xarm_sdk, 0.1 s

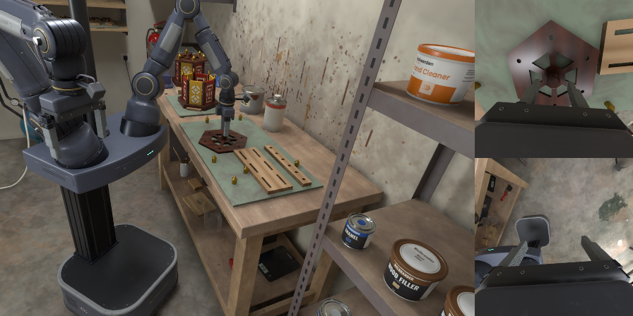R 330 -331 1187, 0 0 -100, 0 -100 0, 110. L 336 367 949, 0 0 -100, 66 -75 0, 56. Base. Camera 897 -729 1546, -35 79 -51, 89 45 10
right.set_servo_cartesian([330.0, -330.6, 1187.0, -180.0, 0.1, -0.1])
right.set_gripper_position(850)
left.set_servo_cartesian([335.8, 366.9, 949.4, 180.0, 0.0, 41.2])
left.set_gripper_position(433)
base.move(0.0, 0.0, 0.0)

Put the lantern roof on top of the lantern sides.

right.set_servo_cartesian([330.4, -330.4, 1186.9, -180.0, 0.0, -0.1])
left.set_servo_cartesian([336.0, 366.5, 927.7, 180.0, 0.0, 41.2])
